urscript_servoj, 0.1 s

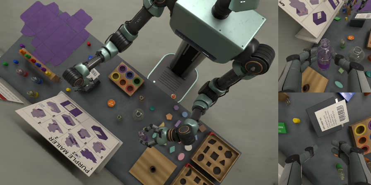R joints 39 15 70 13 -110 -161, 596 -355 166, -1 0 -100, -91 42 1, 34, tips 0 -26 146, 12 25 146, -12 25 146. L joints 18 -4 105 35 -82 24, 606 80 254, 54 -62 -58, -84 -41 -35, 30, tips 0 24 144, 12 -24 146, -12 -24 146. Torso joints 843. Base. Camera 583 28 1303, -13 -10 -99, -62 78 0
servoj([0.6875, 0.2684, 1.2149, 0.2256, -1.9190, -2.8061]) # right
rq_move(186) # right
set_thumb([0.000, -0.026, 0.146]) # right
set_index([0.012, 0.025, 0.146]) # right
set_middle([-0.012, 0.025, 0.146]) # right
servoj([0.3054, -0.0653, 1.8360, 0.6071, -1.4393, 0.4204]) # left
rq_move(194) # left
set_thumb([0.000, 0.024, 0.144]) # left
set_index([0.012, -0.024, 0.146]) # left
set_middle([-0.012, -0.024, 0.146]) # left
set_torso([0.843])
set_base([0.000, 0.000, 0.0000])

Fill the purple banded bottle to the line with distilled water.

servoj([0.6880, 0.2735, 1.2099, 0.2321, -1.9151, -2.8082]) # right
set_thumb([0.000, -0.026, 0.145]) # right
servoj([0.3061, -0.0756, 1.8365, 0.5955, -1.4423, 0.4180]) # left
rq_move(223) # left
set_thumb([0.000, -0.006, 0.130]) # left
set_index([0.012, 0.000, 0.137]) # left
set_middle([-0.012, -0.001, 0.138]) # left
set_base([0.001, -0.025, 0.0000])
